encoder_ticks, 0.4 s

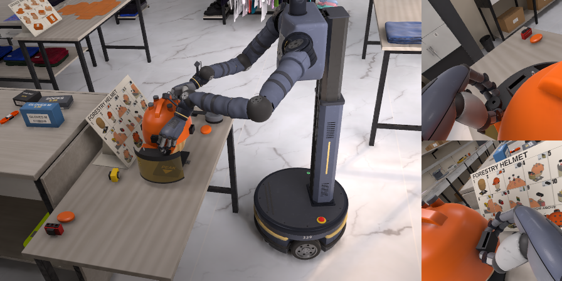R joints 38 13 -53 93 11 -40 102, 610 109 225, 21 88 -42, 97 -24 0, 29, tips 16 24 124, 25 69 125, 8 69 125, -10 43 56, -22 42 51. L joints 67 56 -77 93 30 -81 106, 631 405 201, 26 1 -96, -49 -86 -14, 21, tips 15 -28 124, 24 -64 126, 6 -65 126, -9 -40 66, -21 -39 59. Torso joints 736. Base. Camera 340 1726 1163, 6 -81 -58, -100 -2 -9
2477,2195,1450,3104,2174,1598,3208,29,16,24,124,25,69,125,8,69,125,-10,43,56,-22,42,51,2811,2689,1176,3111,2393,1128,3258,21,15,-28,124,24,-64,126,6,-65,126,-9,-40,66,-21,-39,59,736,0,0,2048

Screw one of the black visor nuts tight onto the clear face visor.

2478,2195,1450,3102,2175,1598,3208,14,21,69,103,21,44,116,5,46,115,-11,43,56,-22,42,51,2794,2800,1179,3120,2510,1458,2931,3,17,-50,117,22,-54,122,6,-56,122,-9,-40,63,-20,-39,56,736,0,0,2048
